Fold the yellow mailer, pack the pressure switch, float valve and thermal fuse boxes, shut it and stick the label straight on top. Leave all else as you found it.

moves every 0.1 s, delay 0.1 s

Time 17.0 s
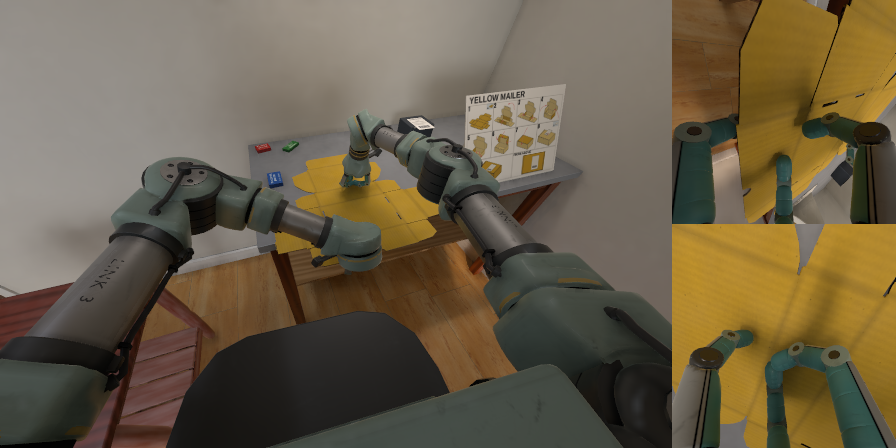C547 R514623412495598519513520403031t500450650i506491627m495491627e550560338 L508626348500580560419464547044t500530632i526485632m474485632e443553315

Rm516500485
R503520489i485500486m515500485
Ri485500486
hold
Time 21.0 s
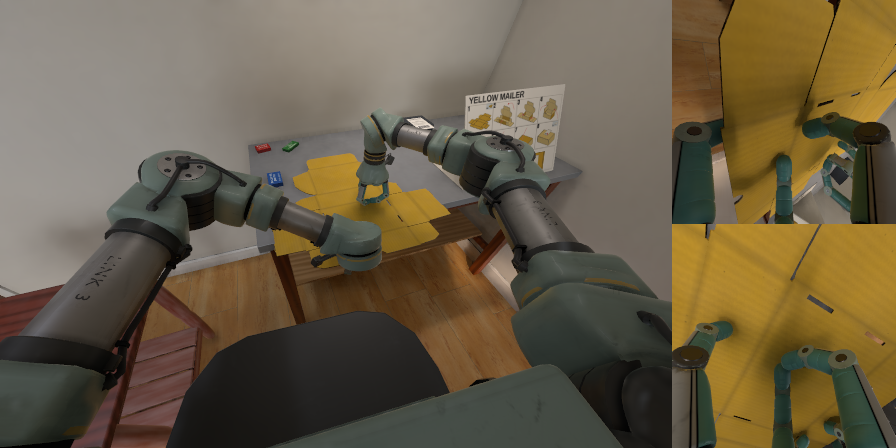C547 R526621390500600498528498404041t500429646i507502633m493502633e570557337 L508625348500579561419464547044t500530633i526485633m474485632e444551316

Rt500514505i486493487m514493487
Rt500527505i480489478m520489477
Rt500528504i480491479m520490478
Rt500525503i481494482m519494481
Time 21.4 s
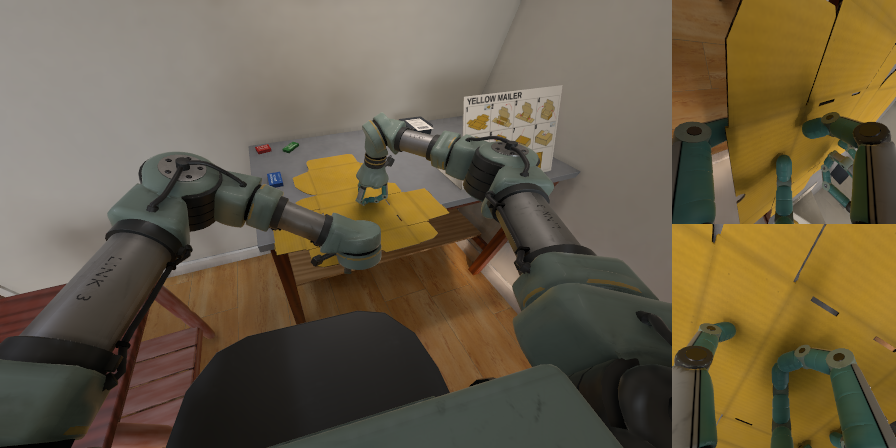C546 R525622392498600504528504404037t500436648i506495628m495495628e571557337 L508625349500580561419464547044t500530633i526485633m474485632e443551317

Ri482498484m518497483 Lm500499501
Rt500520502m518498484
Ri483499484
Rm517498484
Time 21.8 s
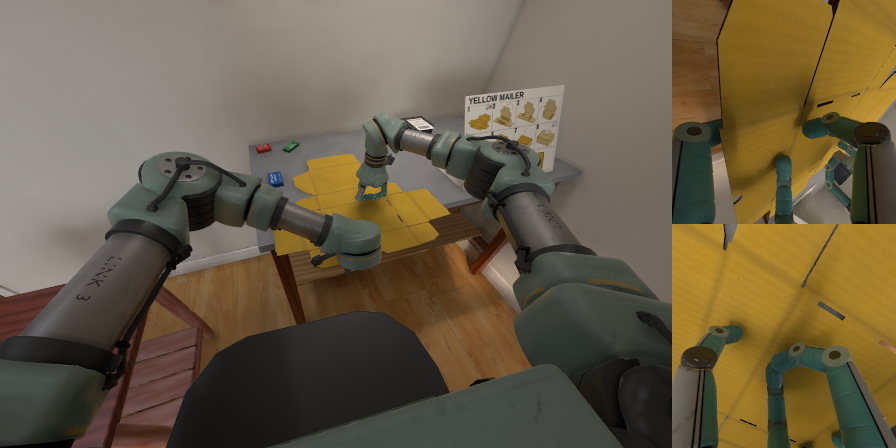C547 R525622392498600504528505404037t500440649i505492627m494492627e572557337 L508625348500580560419464547044t500530633i526485633m474485633e444551316

hold
Ri484499485
Rm516499485
Ri485500486
hold
Rm515500486
Ri486500487
hold
Rm514500487
Ri486500488 Lm500500499
Ri487500488m513500487
hold
hold
Rm513500488
hold
Lm500500501
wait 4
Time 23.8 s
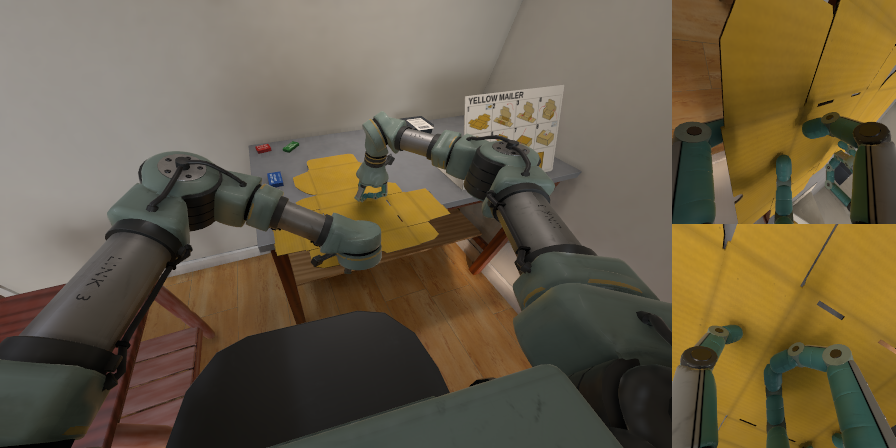C547 R525622392498600504528505404039t500440649i506491624m494491624e571557337 L508625348500580561419464547045t500530633i526485633m473485633e444551316

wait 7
Lm499500500
hold
hold
hold
Lm501500500
hold
R503525488
R503520488
R503518491
R501518496
R499519501
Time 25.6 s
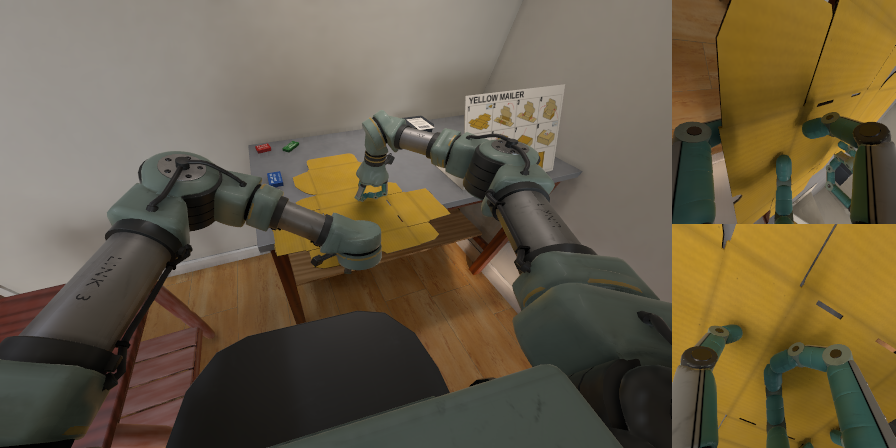C547 R525621392498600502528503404039t500440649i506491624m494491624e571557336 L508625348500580560419464547044t500530633i526485633m474485633e444551316

R498520503
R499515501
R500507497
R502499494t500508502
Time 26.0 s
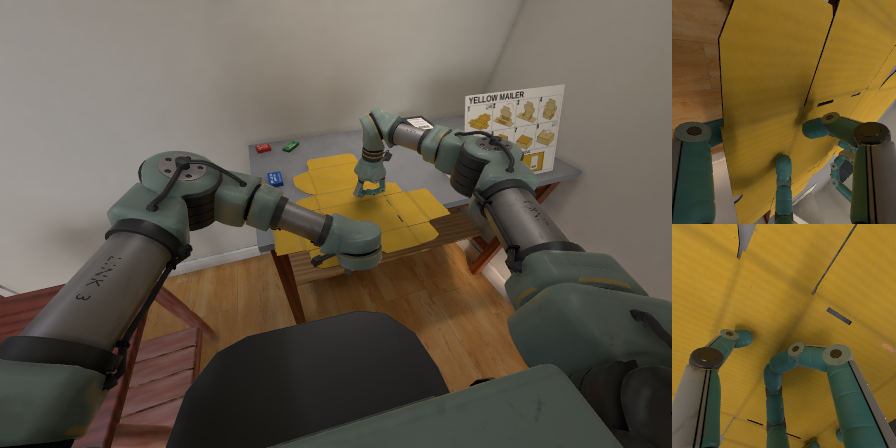C547 R524621395499600500529500404031t500452649i506491624m494491624e565556338 L508625348500580560419464547044t500530633i526485633m474485633e444551316

R502493492
R502487491
R501482492
R500481494
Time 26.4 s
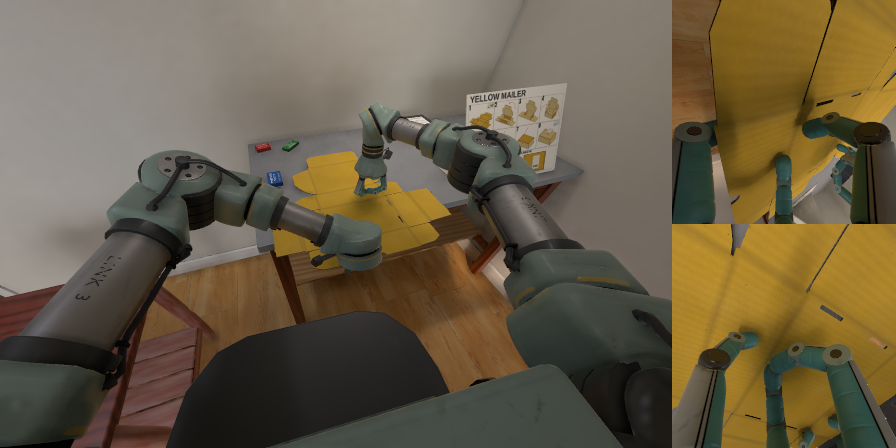C547 R525618392501600494529493404026t500459651i506491624m494491624e562554336 L508625347500580560419464547044t500530633i526485633m474485633e444550314

hold
L499499499
hold
hold
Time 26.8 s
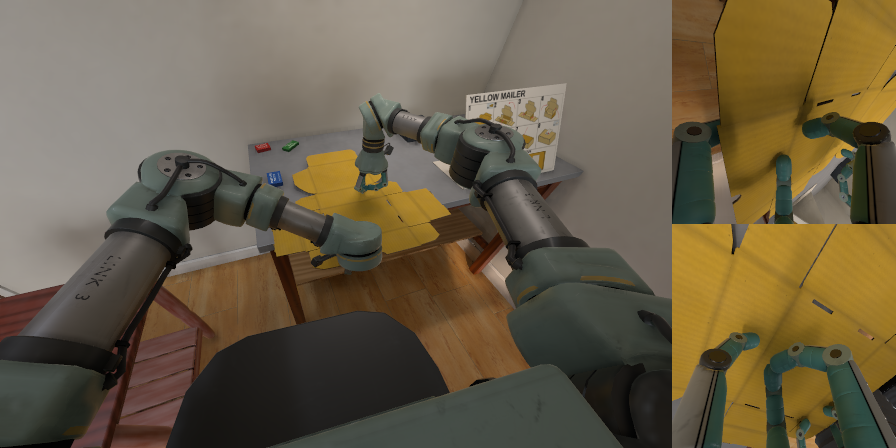C547 R525615392502600492529492405026t500460651i506491624m494491624e562551337 L508625347500580560419464547044t500530633i526485633m474485633e444550314

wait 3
Ri490498491m511498491
Rt500496499i503505506m497504506
Rt500491497i529519520m471519520
Rt500490496i542528521m458528521
Ri540528516m460528516
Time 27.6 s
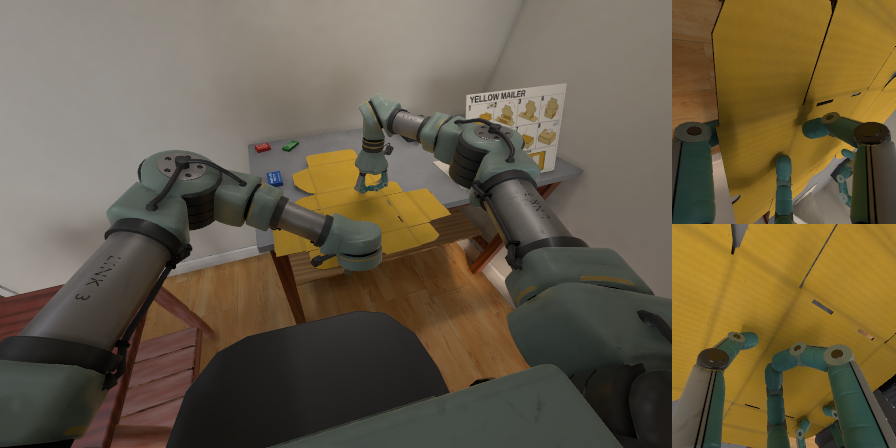C547 R525615392502600492529492405038t500454649i518499636m482499637e562551337 L508625347500580560419464547044t500530633i526485633m474485633e444550314

Rt500496498i523521505m477521505
Ri508512501m492512501
Rm499505500
Rt500500499i499502501m501502500
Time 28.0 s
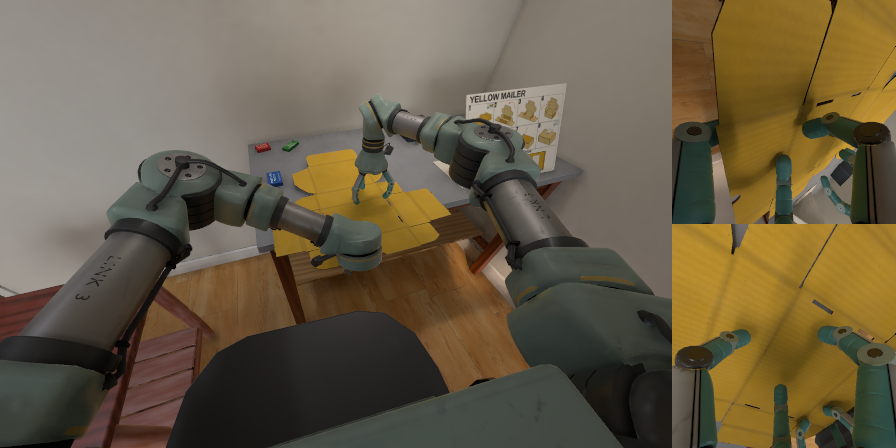C547 R525615392502600492529492405090t500449647i548525646m452524646e562551337 L508625347500580560419464547044t500530633i526485633m474485633e444550314

Rm502501500
R498499501501501500500t500505499i496499500m504499500
R492501506504504501500t500505500
R486504512508507502500t500505500i496499500m504498500
R483506515510509503500t500505499i496498500m504498500
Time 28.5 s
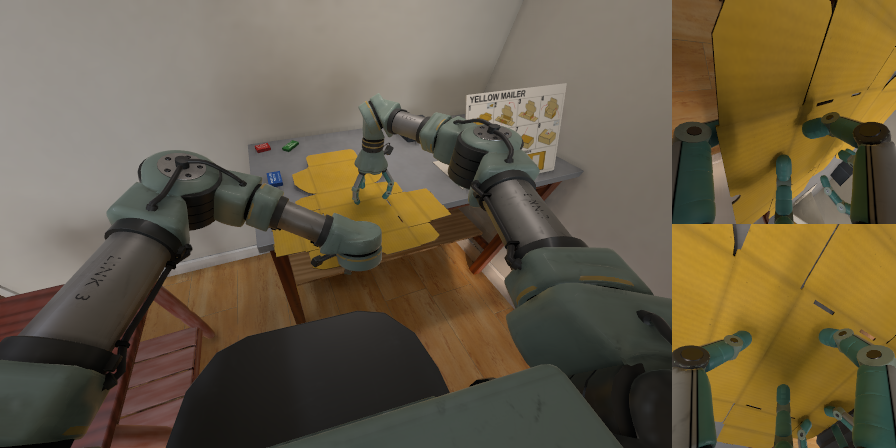C547 R524615393501600494526494404083t500453646i545525646m456525646e561552337 L508625347500580560419464547044t500530633i526485633m474485633e444550314

R483506517510510503500t500505497i496498500m504498500
R483506517510510504500t500505496i496498500m504498500
R485505515509509503500t500505494i495498499m505498499
R489502508t500505495i496498498m505498498
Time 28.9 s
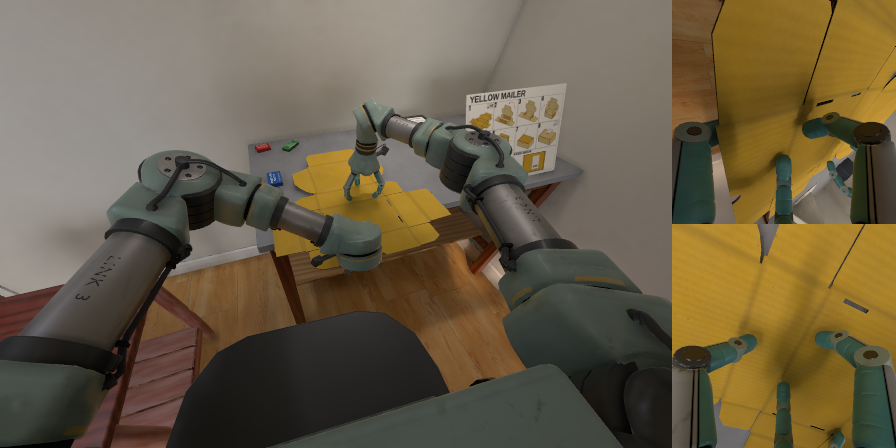C547 R518617399498600505516505401074t500459644i541523646m459523646e559554337 L508625347500580560419464547044t500530633i526485633m474485633e444550314

Rt500505494i496498497m504498497
Rt500504495i495497494m505498494
R500498498501500500500t500502497i496497494m504498494
Ri496498494m504498494
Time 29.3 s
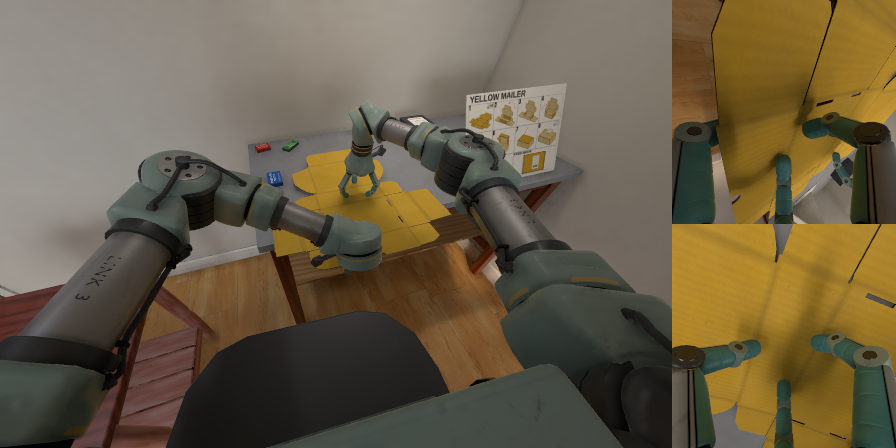C547 R516618402497599510512510401060t500465636i534520642m466520642e558555337 L508625347500580560419464547044t500530633i526485633m474485633e444550314

Ri496498494m504498494
Ri496498494m504498494
Rt500498503i496498495m504498495
Rt500496505i496498497m504497497
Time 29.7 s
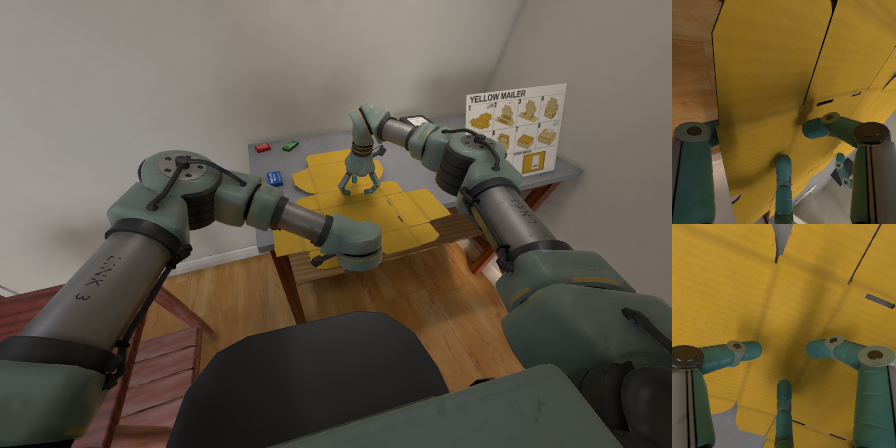C547 R516618402497599510512511401052t500465636i529517635m471517635e558555337 L508625347500580560419464547044t500530633i526485633m474485633e444550314

Ri496498499m504497499
Ri496497500m504497500
R500499499i496497500m504498500
Ri496497500m504498500
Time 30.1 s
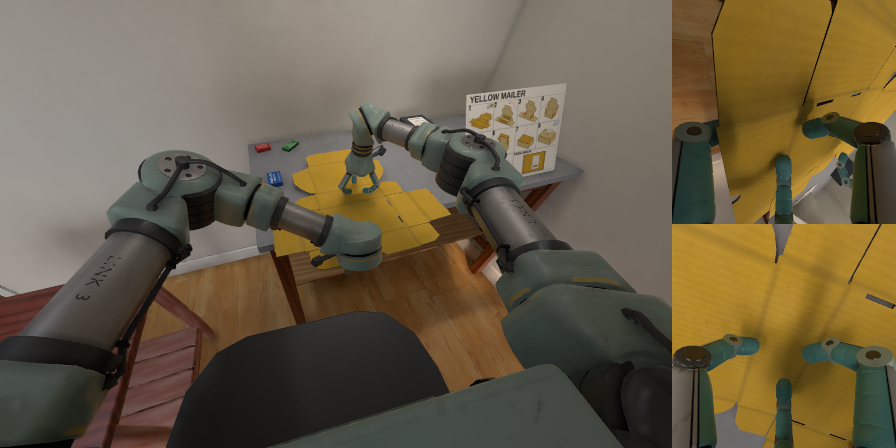C547 R516618402497599510512511401048t500461641i525515633m475514633e558555337 L508625347500580560419464547044t500530633i526485633m474485633e444550314

R500499499i496498500m504498500
Ri496498500m504498500
Ri496498500m504497500
Ri496498500m504497500
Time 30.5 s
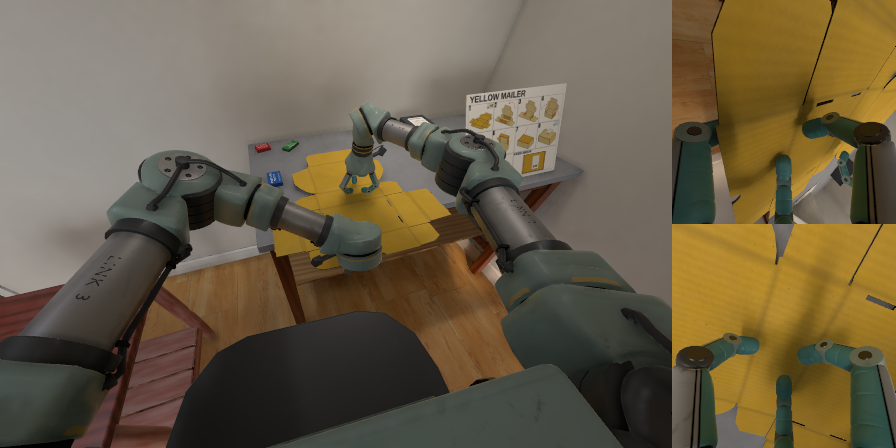C547 R516618402497599510512511401041t500461641i520511633m480511633e558556337 L508625347500580560419464547044t500530633i526485633m474485633e444550314

Ri496498500m504497500
Ri496498500m504498500
Ri496498500m505498500
Ri496497500m505498500
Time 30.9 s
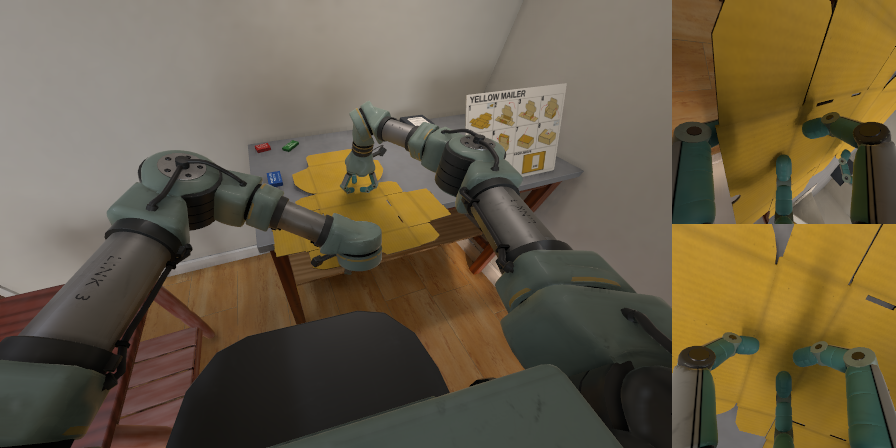C547 R516618402497599510512511401034t500461641i516509633m484509633e558556337 L508625347500580560419464547044t500530633i526485633m474485633e444550314

Ri496497500m505498500
Ri496497500m504497500
Ri495498500m504497500
Ri495498500m504497500
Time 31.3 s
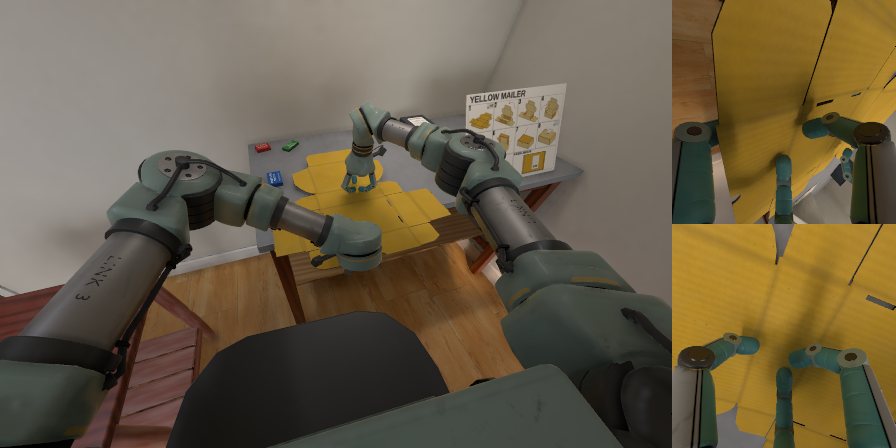C547 R516618402497599510512511401026t500462641i511506633m490506633e558556337 L508625347500580560419464547044t500530633i526485633m474485633e444550314

Ri495498500m505497500
Ri495497500m505497500
Rt500503499i498499499m502499499
Rt500514492i491495492m509495492
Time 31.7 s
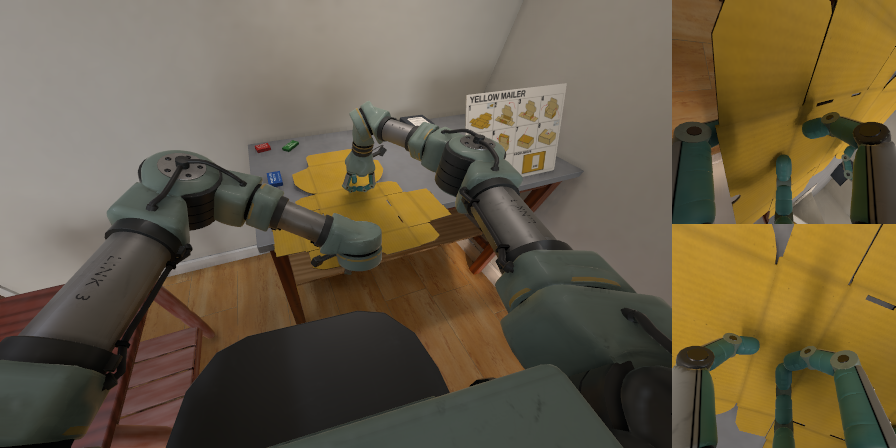C547 R516618402497599510512511401020t500462641i507504634m494503634e558556337 L508625347500580560419464547044t500530633i526485633m474485633e444550314

Rt500510492i497499499m503499499
Rt500506494i497499500m503500500
hold
hold
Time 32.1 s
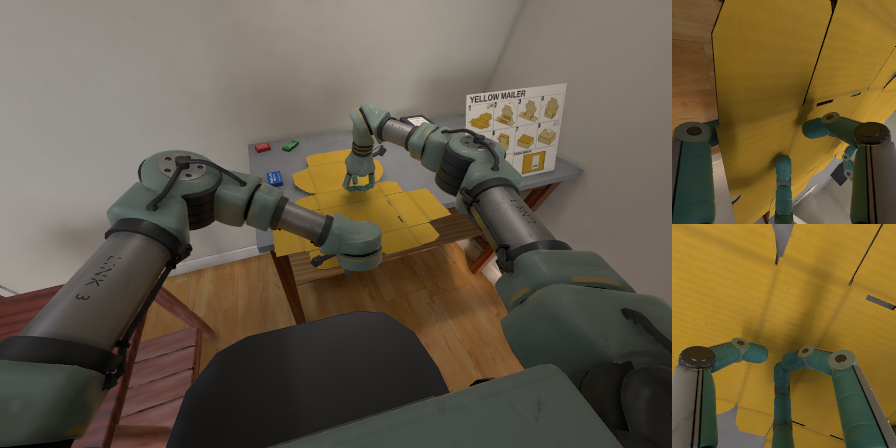C547 R516618402497599510512511401012t500472633i507503634m494502634e558556337 L508625347500580560419464547044t500530633i526485633m474485633e444550314

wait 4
R500508498t500498500i494498495m507498495
R500516498t500506497i485492487m516493487
R500516497t500500499i497499499m503500499
hold
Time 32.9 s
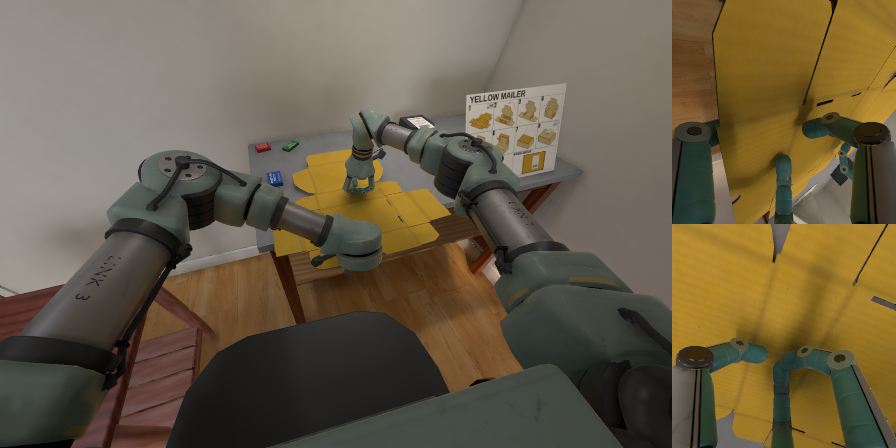C547 R516622402497599510512511401010t500474632i507500633m494498633e558557337 L508625347500580560419464547044t500530633i526485633m474485633e444550314

R499500498t500497501i497502500m502504500
hold
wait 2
Rt500502500i489495491m511496491
Rt500510496i481490481m519491481
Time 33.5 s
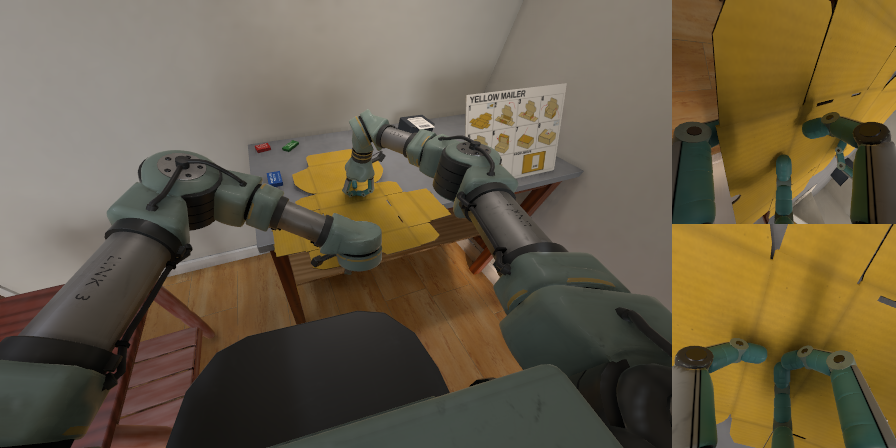C547 R516623402497599510511511401012t500472632i506502634m494501634e557558337 L508625347500580560419464547044t500530633i526485633m474485633e444550314

Rt500516492i475487472m525488472
Ri477490475m523491476
Rt500502504i500507503m500508503
Rt500503504i501508503
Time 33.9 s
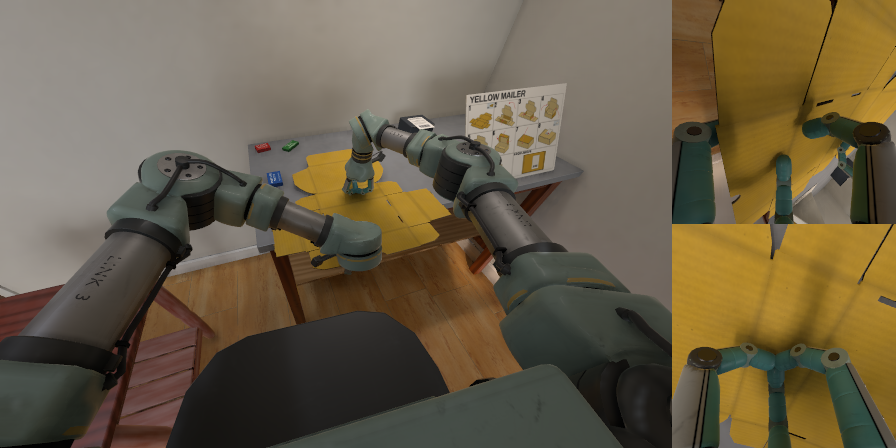C547 R516623402497599510511511401007t500482628i505494630m495493629e557558337 L508625347500580560419464547044t500530633i526485633m474485633e444550314

Rt500503504i502507503m499508503
R500499498t500505501
R500501499501500500500t500505500
R499504500502500500500t500505500i499500499
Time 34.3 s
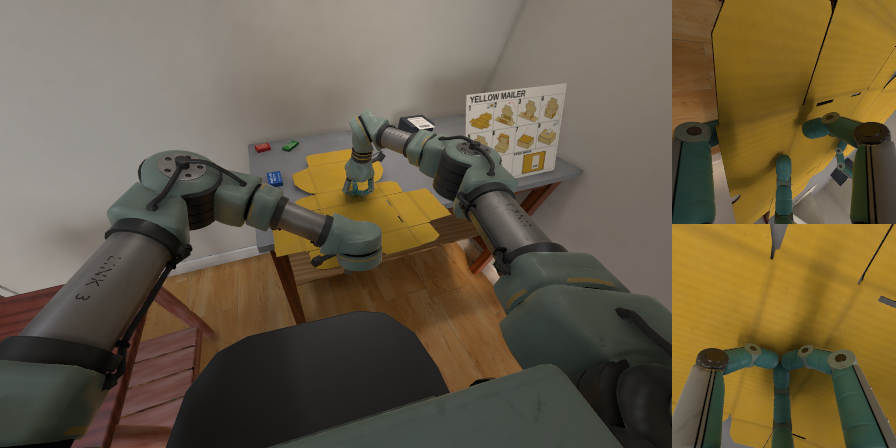C547 R516623402497599510512511401004t500485632i507502634m493501633e557558337 L508625347500580560419464547044t500530633i526485633m474485633e444550314

R498507500t500505500
R498508501502500501500t500505500m501500499
R498506503502500501500t500505500i498500500
R497506506t500505500
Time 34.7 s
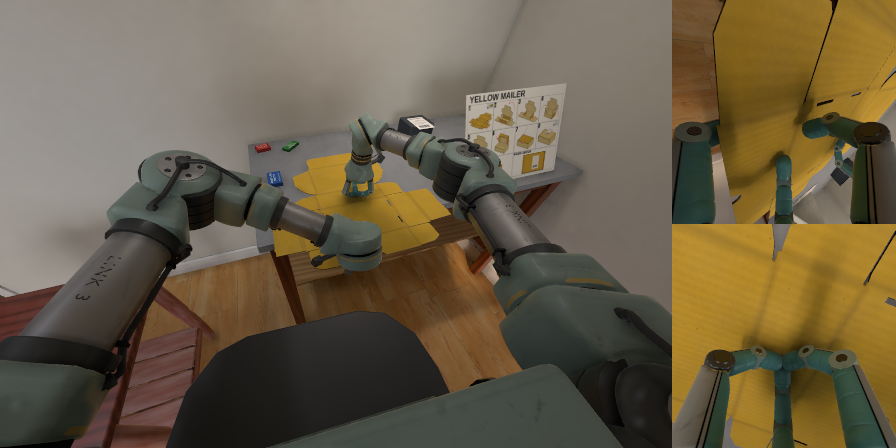C547 R516625403496599512511513401000t500490633i507502633m493502633e558560337 L508625347500580560419464547044t500530633i526485633m474485633e444551315

R496506508t500502499i499499499m501499499
R495506510t500502498i498498498m503497498
R496506510t500507494i491493492m511493491
R497505509t500514489i482489484m518488483
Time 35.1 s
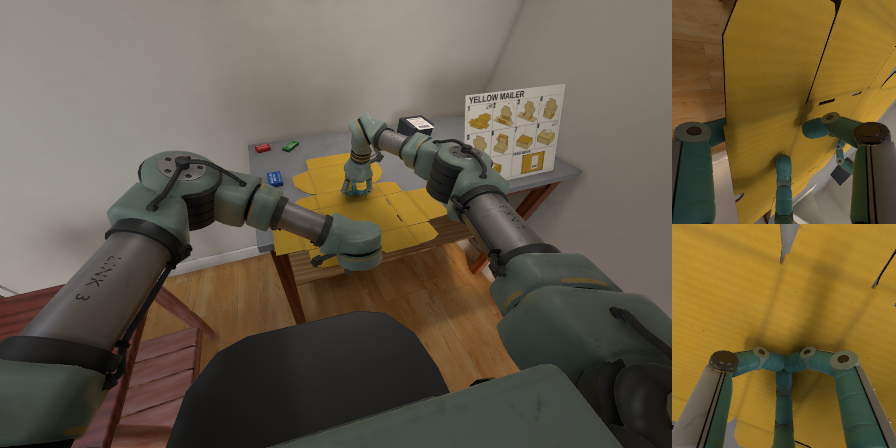C547 R515625406495599513511514402000t500493633i507504632m494504632e554560338 L508625348500580560419464547044t500530633i526485633m474485633e444551315

R498504506t500517485i478486478m522486477
Rm522486477
Rt500516487
hold
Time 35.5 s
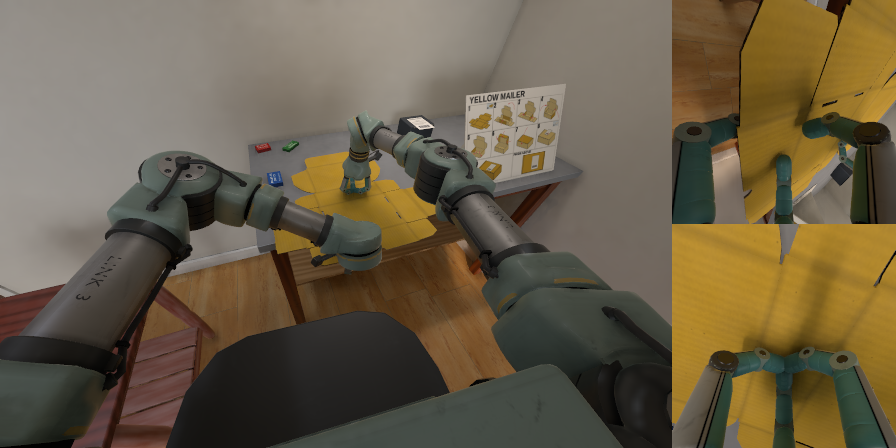C547 R514625409495599513511514402000t500494631i506504631m495503631e548560338 L508625347500580560419464547044t500530633i526485633m474485633e444551315

Ri478487479m523487478
R500504499
R500506499t500515488i479488480m521488479
R500508499t500511491i483490485m517490485
R499509501t500507494i488493490m513493490 L499502498500499500500
R498509503t500503497i493496495m507497495 L499504496
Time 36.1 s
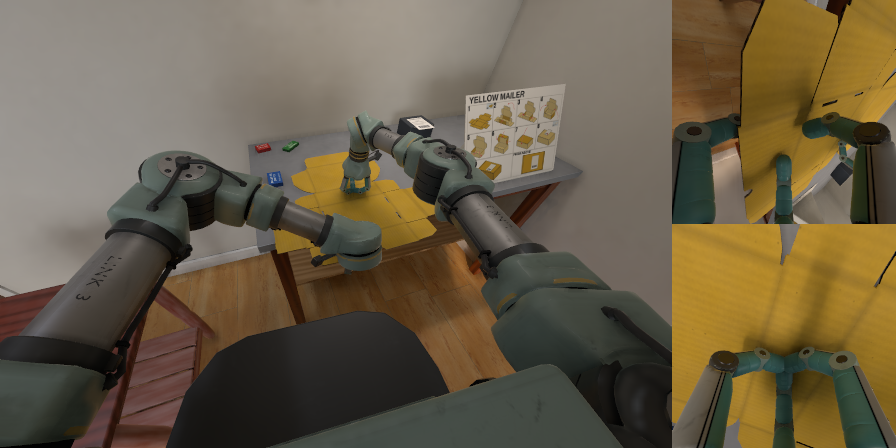C547 R514625409495599513511514402000t500494631i506504631m495503631e548560338 L508625348500580560419464547044t500530633i526485633m474485633e444551315

Rt500498500i499499500m502500500 L499493497
L499477499
R500508500i500498500m501500500 L499461502
L498457503
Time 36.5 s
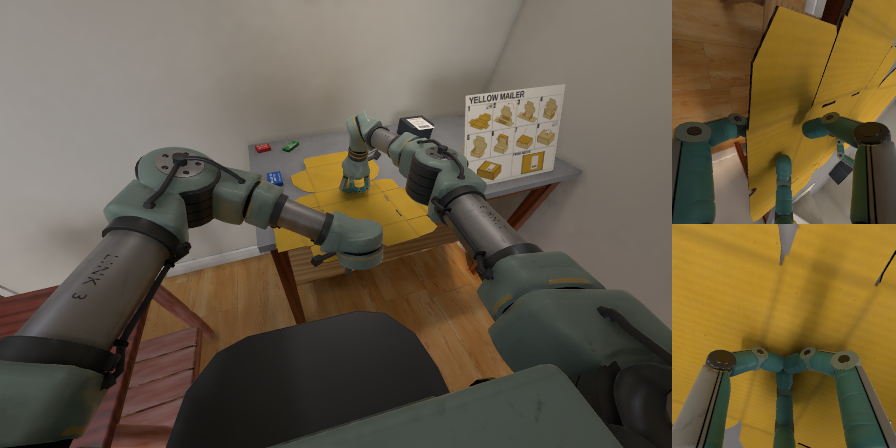C547 R514625410495599513511514402000t500492631i506504630m495504630e544561338 L508620347499580560419464546044t500530633i526485633m474485633e443547315

R500508499i500498501 L497456506
Rt500506496i492494495m508495495 L496457509
Rt500513491i484489487m516490486 L496458512
Rt500517487i479487480m521488479 L495459514
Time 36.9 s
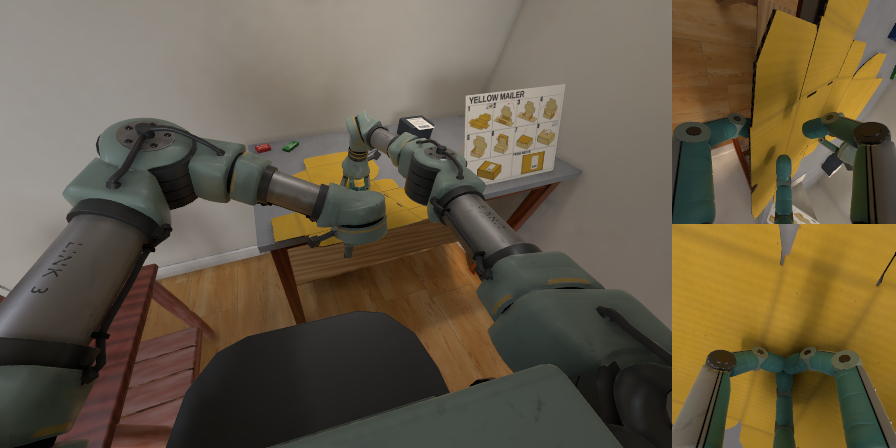C547 R514626410495599513511514402000t500493630i506504629m494504630e544561338 L507605350499580560419464546045t500530633i527484633m474485633e440537314

Rm522487479 L494460517
Ri479487480 L493461519e493478495
L492463522e493480495
Ri478487480m522487479 L491463524i498501499e493481495
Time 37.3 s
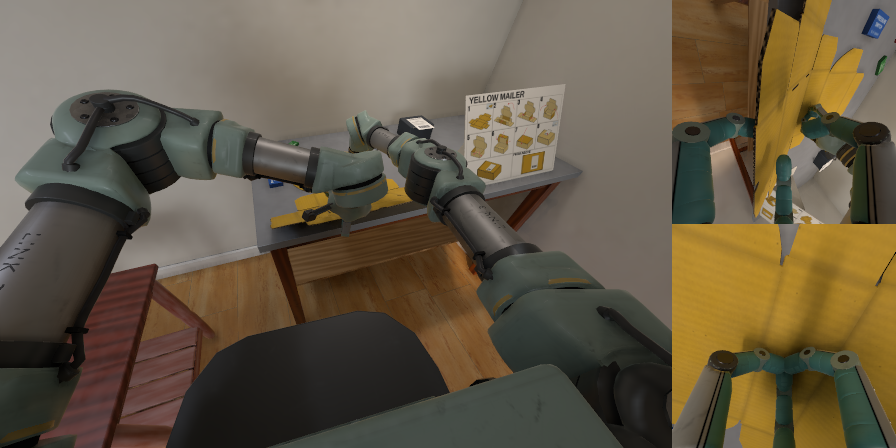C547 R514626410495599513511514402000t500494630i506504630m494503630e544561338 L505592356499580560419464546046t500530633i528484633m474485633e438530312

L490467526i498502499
L490468529i497502499
Rt500512490i482488484m519490483 L489471531
Rt500508494i486491489m515492489 L489472531
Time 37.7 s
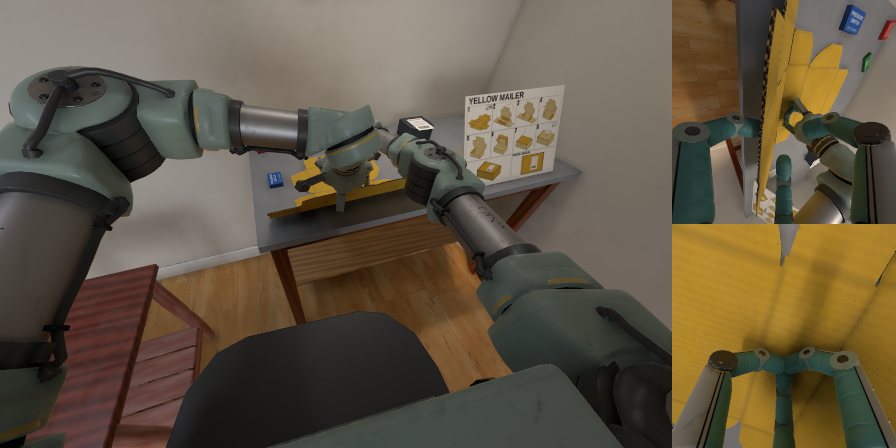C547 R514626411495599514511514402000t500494630i506504630m494503630e544561338 L502581366499580560419464546045t500530633i527484633m474485633e435525311

Rt500504497i491494494m510495494 L492481522i497502498
Rt500500499i497497498m505499498 L496492509
Rt500498501i500498501m502501501 L503511488
L510527470i498502499
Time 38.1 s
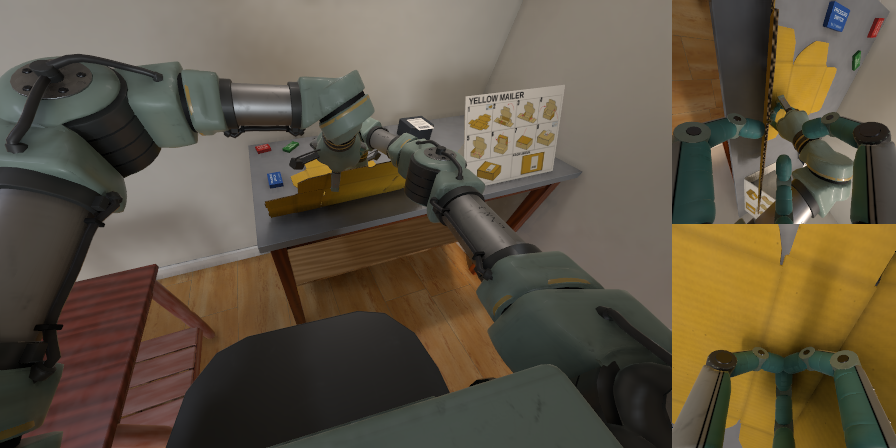C547 R514626410495599514511514402000t500492631i506504630m495503630e544561338 L500577371499580560419464546044t500530633i526485632m474485633e435524310

Rm501501501 L514541458i498502499
Ri500498501 L515547456
Rm500501501 L513550460i499501500
R500506498t500503499i497497499m504499499 L511554465
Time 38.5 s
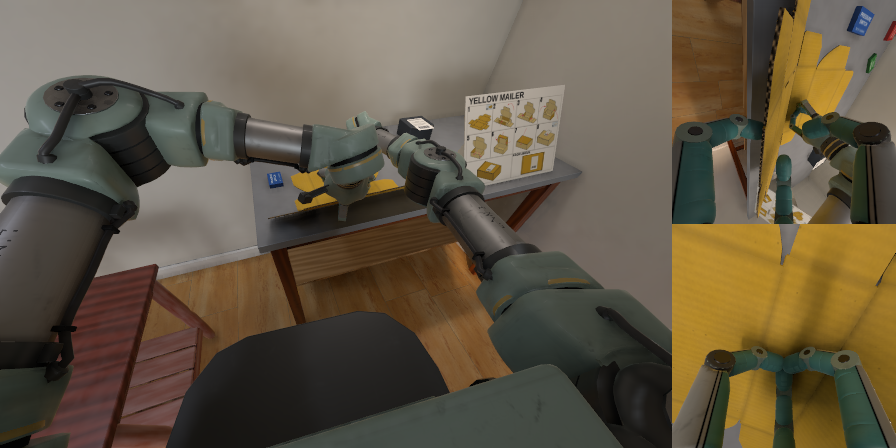C547 R514626411495599514511514402000t500491631i506504630m495503630e544561338 L505593356499579561419464546043t500530633i524486631m474485633e437530312

R501492494500499499500t500510493i488492491m513493490 L509558472i500500501
R503475487499497499500t500516487i481488482m520489481 L507562478i501500501
R511469473495493498500t500517487i479487480m522488479 L505564485i502499501e512544506
R521471459491490497500i479488479 L503562489e511543504
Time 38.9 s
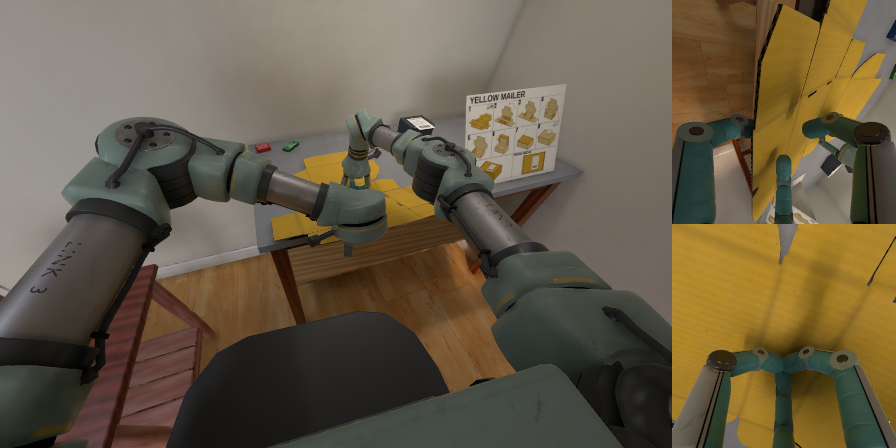C547 R514622408496599513513513402000t500493630i506503630m495503630e548559337 L507611348499580560419464546043t500530633i525486632m474485633e441539313

R529482448487488495500t500502502i499499502m501500502 L501544492
R530488447486487495500t500502499i496498498m504498498
R522500461489490496500t500509493i487493489m513493489
R512515477t500517485i478488478m522488477 L499499499
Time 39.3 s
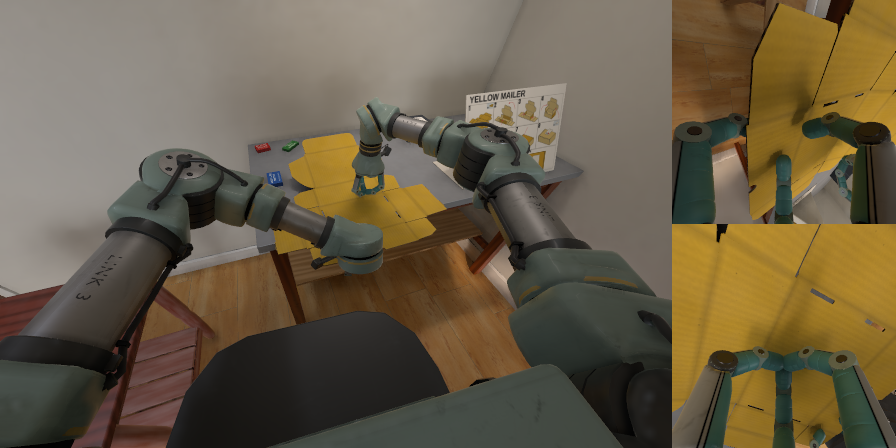C547 R524616390501600498529498404000t500492633i506503632m494503632e567552336 L508625346499580560419464546044t500530633i526485633m474485633e444550314

R504526491497498499500t500515487i481489481m520489480e500521499
R500529497t500511492i486492488m515492487
R500525499t500506495i491494492m510495492
R499519499t500502498i496497497m505499497
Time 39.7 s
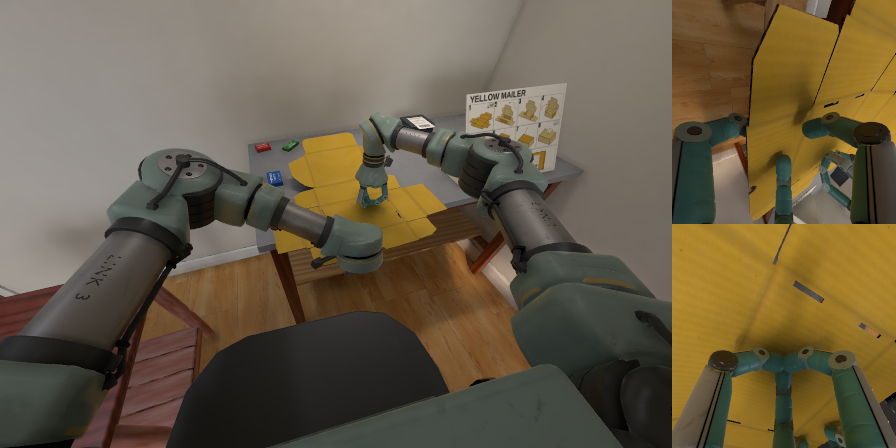C547 R525624388501600495530495405000t500493632i506503631m495503632e568556335 L508625346499580560419464546044t500530633i526485633m474485633e444550314

R500511498t500499500i500499499m501501499
Rt500505497i492495494m509496494
R500510498t500512491i484490485m517491485
Rt500516488i479487480m522488479
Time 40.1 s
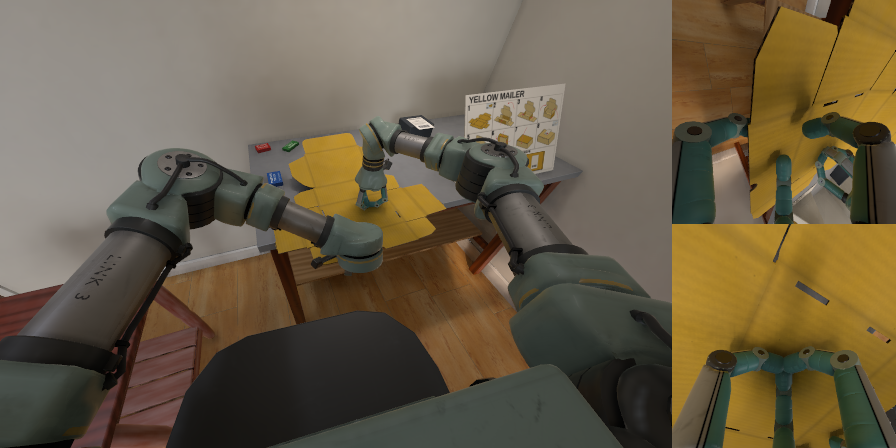C547 R525625389501600496530496405000t500493630i506503630m494503630e568558337 L508625346499580560419464546044t500530633i526485633m474485633e444550315

Rt500516488
Ri478487480
Rt500516488 L502492499500499500500
L504485498500498500500
Rm523487479 L504476499
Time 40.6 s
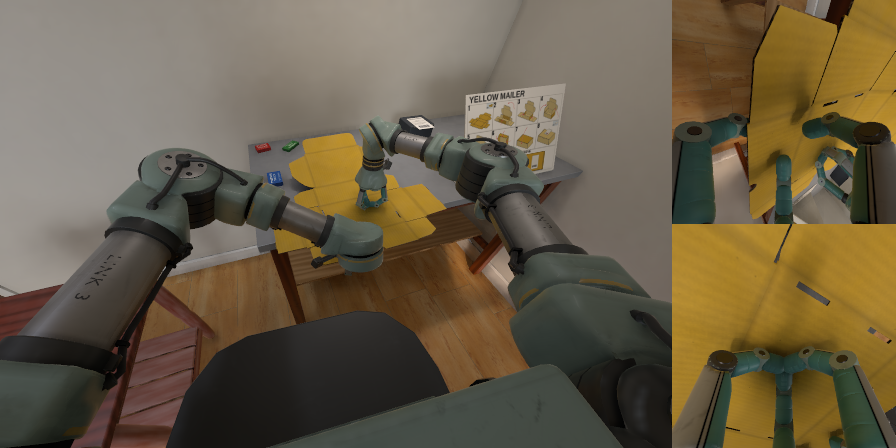C547 R525625389501600496530496405000t500494630i506503630m495503630e568558336 L508624346499580560419464546044t500530633i527485633m474485633e444550315

Rt500516488 L501473502500499499500
L498471507499500499500i497500498
L495472512i495502497
L494474517498500499500
